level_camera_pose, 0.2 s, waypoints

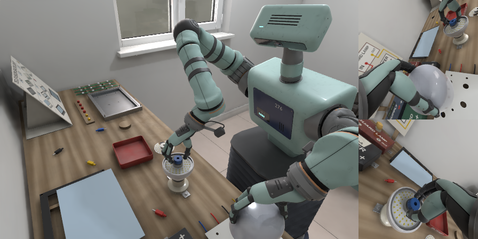R -3 463 496, 0 100 1, -96 0 -30, 32, tips 13 17 104, 18 62 105, 3 62 105. L 159 398 259, 0 100 0, 100 0 -2, 81, tips 14 13 102, 18 -89 104, 4 -89 106. Base. Camera 591, 0 54 84, 100 0 0
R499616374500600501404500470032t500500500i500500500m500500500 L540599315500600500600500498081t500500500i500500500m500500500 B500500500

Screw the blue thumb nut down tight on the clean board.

R499616374500600500427500432029t500502500i500498500m500497500 L540599315500600500600500499074t498480503i499528503m501514501
